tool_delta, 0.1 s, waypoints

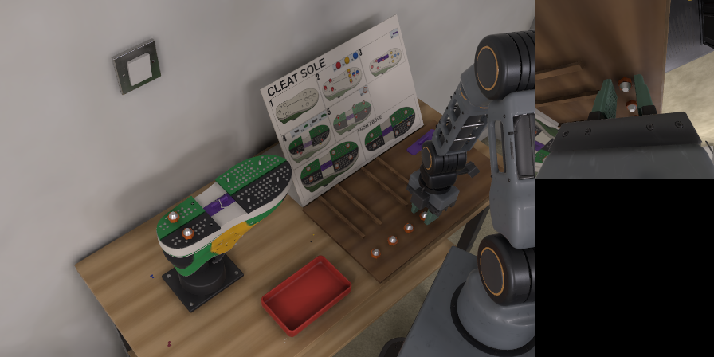R 346 1087 809, 0 100 1, 59 0 -80, 30. Camera 1118, -1 77 64, 100 1 0

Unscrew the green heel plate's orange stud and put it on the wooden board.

R470491449501499541500
